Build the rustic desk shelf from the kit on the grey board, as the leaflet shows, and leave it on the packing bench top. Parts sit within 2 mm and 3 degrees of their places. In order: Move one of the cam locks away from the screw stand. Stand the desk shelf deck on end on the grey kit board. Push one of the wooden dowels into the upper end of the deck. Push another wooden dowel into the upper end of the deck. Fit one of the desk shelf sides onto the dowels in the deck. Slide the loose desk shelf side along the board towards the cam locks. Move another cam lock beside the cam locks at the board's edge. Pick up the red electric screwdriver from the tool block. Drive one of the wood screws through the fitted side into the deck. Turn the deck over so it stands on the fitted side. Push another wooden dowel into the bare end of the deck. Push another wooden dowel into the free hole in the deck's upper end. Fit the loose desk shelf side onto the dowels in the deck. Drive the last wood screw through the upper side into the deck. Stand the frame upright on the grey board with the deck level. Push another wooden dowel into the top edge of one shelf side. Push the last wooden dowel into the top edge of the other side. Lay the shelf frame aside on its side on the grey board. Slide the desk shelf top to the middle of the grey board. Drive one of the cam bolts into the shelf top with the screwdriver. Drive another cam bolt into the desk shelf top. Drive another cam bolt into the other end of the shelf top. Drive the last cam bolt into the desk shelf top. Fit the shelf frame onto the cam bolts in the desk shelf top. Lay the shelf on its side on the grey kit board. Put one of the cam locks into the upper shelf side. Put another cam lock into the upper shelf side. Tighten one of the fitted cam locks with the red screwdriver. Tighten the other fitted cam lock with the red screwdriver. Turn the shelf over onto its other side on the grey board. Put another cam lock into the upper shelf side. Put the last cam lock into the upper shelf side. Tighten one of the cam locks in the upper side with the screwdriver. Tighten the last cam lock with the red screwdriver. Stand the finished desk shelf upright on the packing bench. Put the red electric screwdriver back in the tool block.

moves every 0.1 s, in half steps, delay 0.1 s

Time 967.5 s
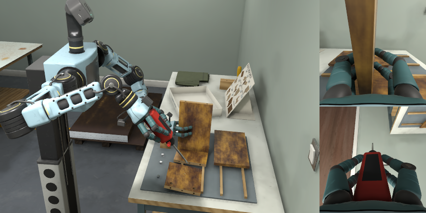C526 R504631474573567487518500598035t519474629i519525630m481525630r481475630e391618468 L544717628599499484484498401009t519508629i519483631m481483631r481507629e464663684

L494498563 B499490487
L494498554498494499500 B499491489
L495498544499496498500 B499493491
L495498534499496498500 B500494493
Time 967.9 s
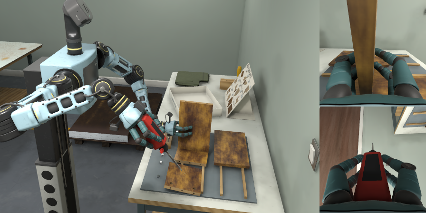C526 R499631467573567484521500598035t519474629i519525630m481525630r481475630e386618464 L544717629599499484484497401009t518509630i519484631m481483631r481508630e465661683

L496498524 B500496495
L496498515
L498498508
hold
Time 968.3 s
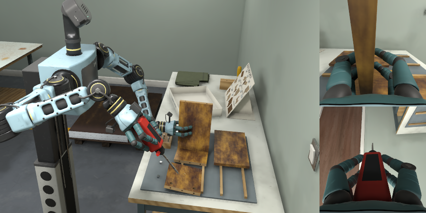C526 R497632464572567484522500597035t519474629i519525630m481525630r481475630e385618463 L544717629599499484484498401009t518509630i519484631m481483631r481508630e465661682

hold
hold
hold
L498496501
hold
